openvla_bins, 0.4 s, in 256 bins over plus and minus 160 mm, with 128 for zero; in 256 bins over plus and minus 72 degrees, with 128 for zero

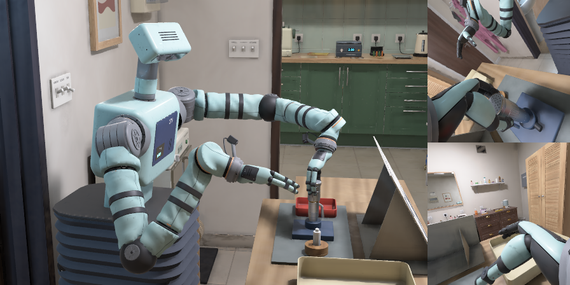R 171 108 1583, 72 41 56, 59 6 -80, 81, tips 13 -10 103, 18 89 104, 3 90 105. L 295 135 1833, 1 97 24, 44 -22 87, 38, tips 12 -14 105, 18 -65 105, 3 -64 105. Camera 729, -1 -97 -24

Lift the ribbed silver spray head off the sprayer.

128 128 128 128 128 128 255 128 128 128 128 128 128 128 128 128 128 128 128 128 128 128 90 129 123 128 128 132 128 129 132 128
